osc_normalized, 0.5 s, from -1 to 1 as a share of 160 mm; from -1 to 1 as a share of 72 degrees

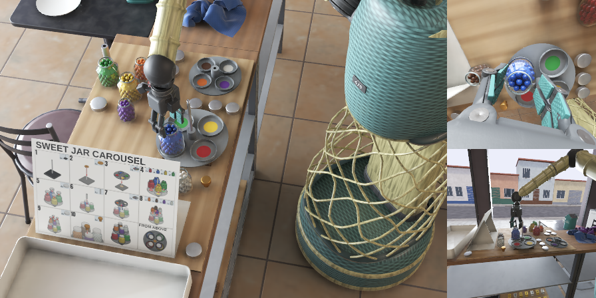R 715 -242 952, 1 0 -100, -95 -31 -1, 62. Base. Camera 1120 879 2388, -28 -53 -80, -87 50 -3

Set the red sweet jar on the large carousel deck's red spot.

[0.007, -0.571, 0.067, 0.001, -0.002, 0.000, -0.16, 0.000, 0.000, 0.000]
